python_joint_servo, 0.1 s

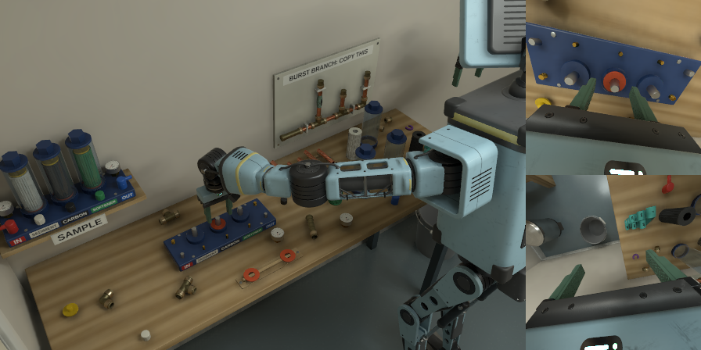R joints 109 65 -87 113 -82 99 -131, 402 -331 272, 0 1 -100, 0 100 1, 110. L joints 88 62 -91 41 94 -78 -22, 464 667 90, -1 1 -100, 3 100 1, 60. Torso joints 507. Base. Camera -506 1095 1190, 64 -39 -67, -54 -84 -2
right.servo_j([1.909, 1.133, -1.514, 1.970, -1.423, 1.724, -2.288])
right.gripper.move(0.110)
left.servo_j([1.535, 1.075, -1.587, 0.722, 1.641, -1.364, -0.389])
left.gripper.move(0.060)
torso.move(0.507)
base.move(0.000, 0.000, 0.000)

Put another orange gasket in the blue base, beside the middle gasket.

right.servo_j([1.905, 1.131, -1.517, 1.967, -1.425, 1.722, -2.290])
left.servo_j([1.606, 1.225, -1.642, 1.009, 1.623, -1.380, -0.336])
torso.move(0.508)
